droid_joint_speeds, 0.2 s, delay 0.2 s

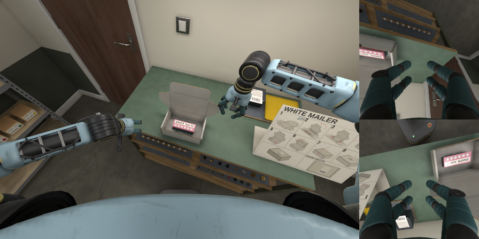R joints 80 55 -86 109 83 -87 -7, 453 -214 1109, 0 0 -100, 49 87 0, 27, tips 18 -22 131, 19 22 131, -19 22 131, -19 -22 131. L joints 33 69 -63 136 30 -72 -22, 413 219 1046, 50 -2 -86, 4 100 0, 30, tips 18 23 131, 19 -23 131, -19 -23 131, -19 23 131. Torso joints 888. Base. Head 0 58. Camera 121 3 1573, 53 0 -85, 0 -100 0

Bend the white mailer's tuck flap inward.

[0.00, 0.01, 0.00, 0.00, 0.00, 0.00, 0.00, 0.75, 0.000, 0.000, 0.000, 0.000, 0.000, 0.000, 0.000, 0.000, 0.000, 0.000, 0.000, 0.000, 0.00, -0.01, 0.00, 0.00, 0.00, -0.01, 0.00, 0.73, 0.000, 0.000, 0.000, 0.000, 0.000, 0.000, 0.000, 0.000, 0.000, 0.000, 0.000, 0.000, 0.000, 0.104, 0.150, -0.43, 0.00, 0.00]
